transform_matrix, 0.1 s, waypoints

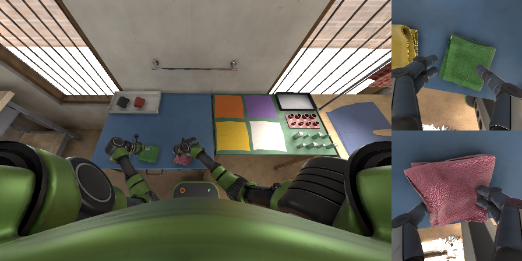R 361 93 789, 0 -4 -100, -8 -100 4, 67, tips 0 -42 145, 12 43 146, -12 43 146. L 383 364 852, 25 10 -96, 6 -99 -9, 65, tips 0 42 145, 12 -40 146, -12 -40 146. Base. Head 0 63. Camera 95 1 1705, 45 0 -89, 0 -100 0
right matrix: 0.997 -0.082 -0.001 0.361 -0.082 -0.996 -0.036 0.093 0.002 0.036 -0.999 0.789; gripper: 0.067; thumb: 0.000 -0.042 0.145; index: 0.012 0.043 0.146; middle: -0.012 0.043 0.146
left matrix: 0.966 0.058 0.253 0.383 0.034 -0.995 0.098 0.364 0.258 -0.086 -0.962 0.852; gripper: 0.065; thumb: 0.000 0.042 0.145; index: 0.012 -0.040 0.146; middle: -0.012 -0.040 0.146
base: 0.000 0.000 0.000
head: 0.001 1.101

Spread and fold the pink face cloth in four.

right matrix: 0.997 -0.083 -0.008 0.363 -0.083 -0.995 -0.054 0.105 -0.003 0.054 -0.999 0.787; gripper: 0.093; thumb: 0.000 -0.055 0.145; index: 0.012 0.062 0.145; middle: -0.012 0.061 0.145
left matrix: 0.968 0.050 0.248 0.383 0.029 -0.996 0.089 0.364 0.251 -0.078 -0.965 0.853; thumb: 0.000 0.041 0.145; index: 0.012 -0.041 0.146
head: 0.003 1.100
